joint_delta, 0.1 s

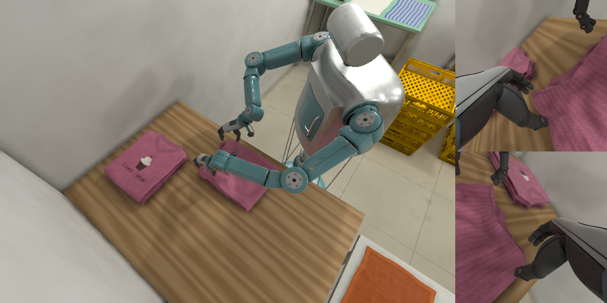R joints 76 14 -97 96 33 -90 104, 491 -28 886, 0 0 -100, 96 -28 0, 63, tips 15 8 124, 21 86 125, 4 86 125. L joints 64 25 -62 62 69 -52 -17, 622 139 885, 0 0 -100, -72 70 0, 67, tips 15 -6 125, 21 -88 125, 4 -88 125. Torso joints 341. Base. Camera 584 705 1864, -6 -55 -83, -99 11 0

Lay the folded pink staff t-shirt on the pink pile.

R490469503480507449562508t500496500i500504500m500504500 L493506500507499504501507t500504500i500497500m500497500 T502 B500500500
